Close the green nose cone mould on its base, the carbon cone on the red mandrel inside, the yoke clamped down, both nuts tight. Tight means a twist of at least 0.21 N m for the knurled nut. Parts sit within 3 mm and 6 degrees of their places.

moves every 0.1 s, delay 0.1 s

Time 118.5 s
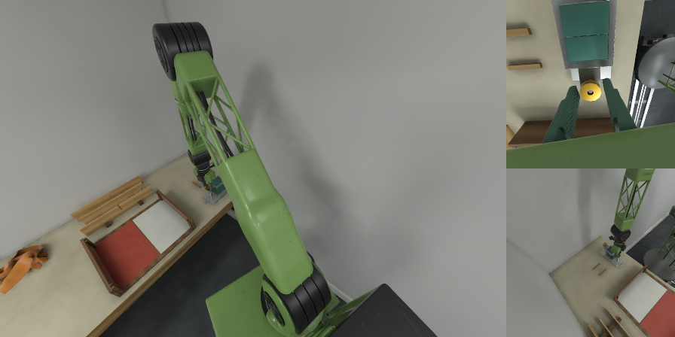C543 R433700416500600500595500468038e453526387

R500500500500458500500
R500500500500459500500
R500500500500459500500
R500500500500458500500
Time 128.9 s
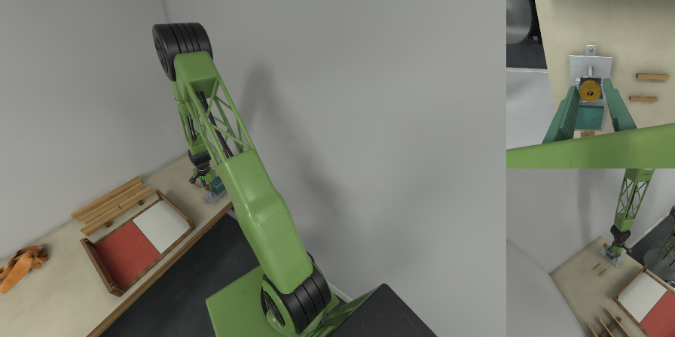C543 R433700416500600500402500520038e453527387

R500500500500459500483
R500500500500470500500
R501500500500483500500
R500500500500493500500
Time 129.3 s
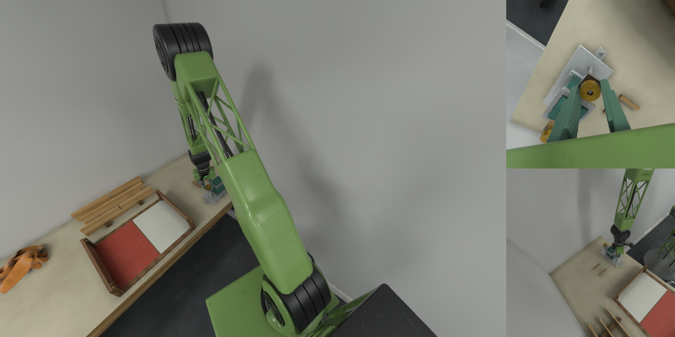C543 R433700416500600500405500470028e453527387

hold
hold
R500500500500517500490
R500500500500534500500
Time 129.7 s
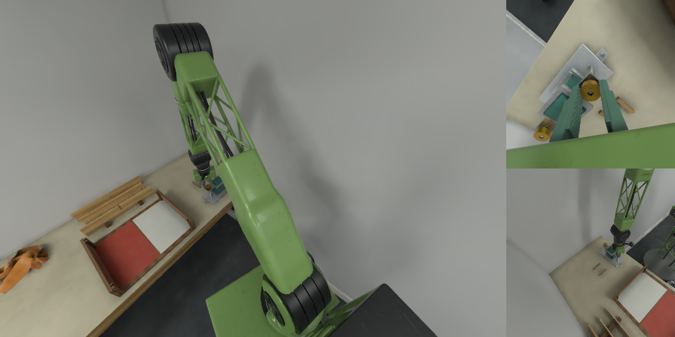C543 R433700416500600500405500469027e453527387

R500500500500540500500
R500500500500540500500
R500500500500540500500
R500500500500541500500
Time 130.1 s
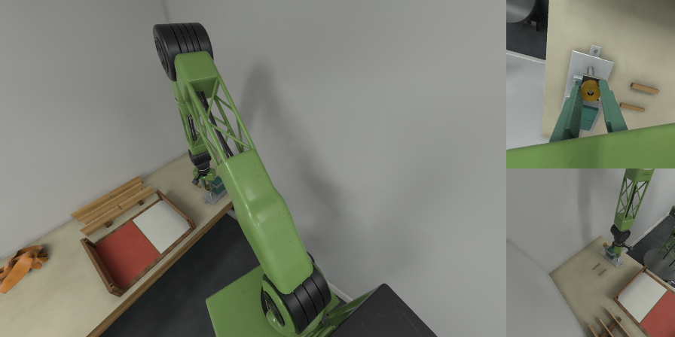C543 R433700416500600500402500520027e453527387

R500500500500541500500
R500500500500540500500
R500500500500540500500
R500500500500541500500
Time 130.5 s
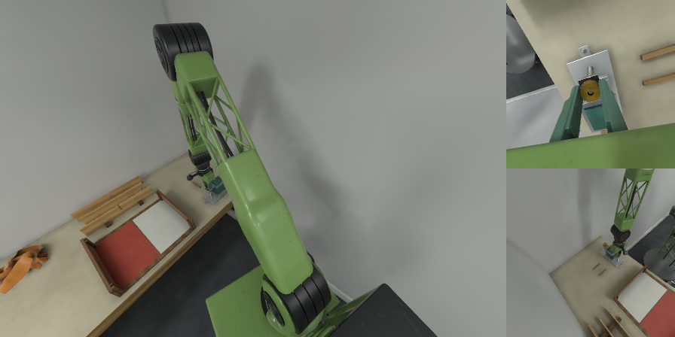C543 R433700416500600500436500577027e453527387

R500500500500541500500
R500500500500540500500
R500500500500540500500
R500500500500541500500
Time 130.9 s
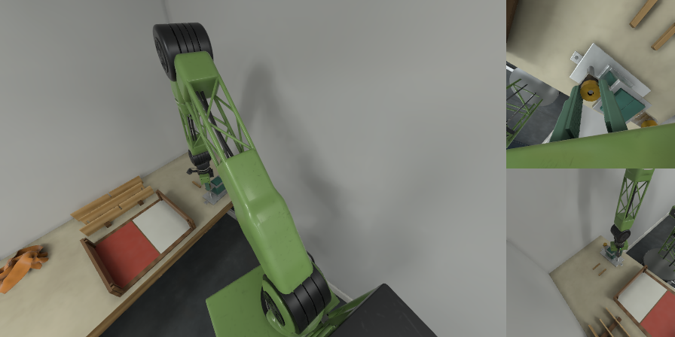C543 R433700416500600500491500600027e453527387

R500500500500541500500
R500500500500540500500
R500500500499540500500
R500500500499541500500
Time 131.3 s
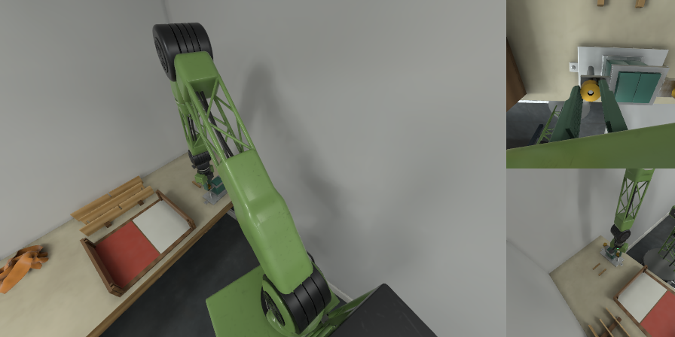C543 R433700416500600500543500590027e453527387

R500500500500541500500
R500500500500541500500
R500500499499540500500
R500500500500540500500
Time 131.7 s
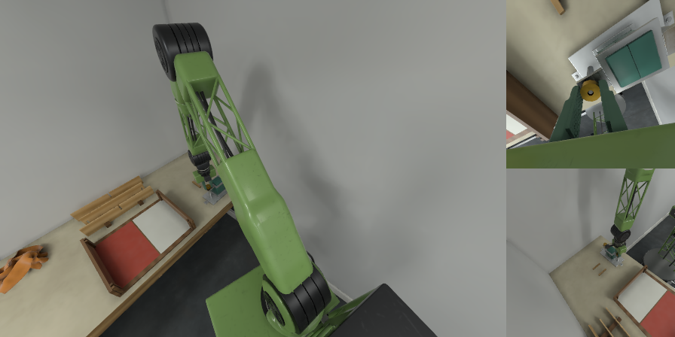C543 R433700416500600500587500549027e453527387

R500500500500541500500
R500500500500541501500
R500500500500540501500
R500500500500540500500
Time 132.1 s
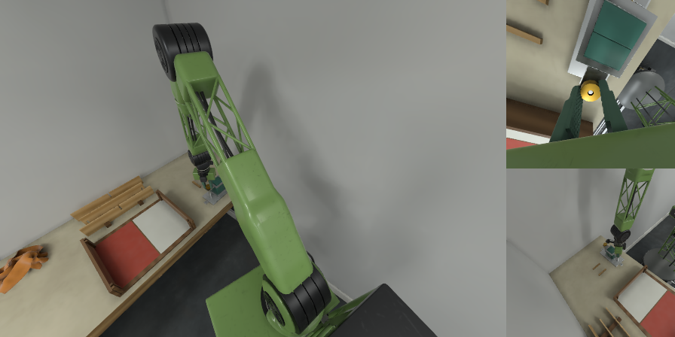C543 R433701416500600500599500484027e453527387

R499500500500541501500
R499500500500541501500
R500500500500540501500
R500500500500540501500
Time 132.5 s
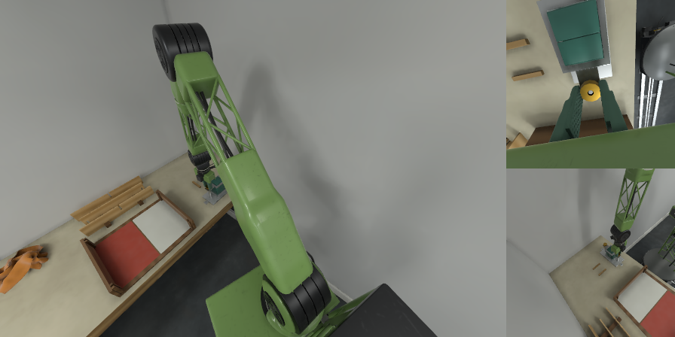C543 R433701416500600500572500431027e453527387

R499500500500541500500
R499500500500541500500
R499500500500541501500
R500500500500540501500
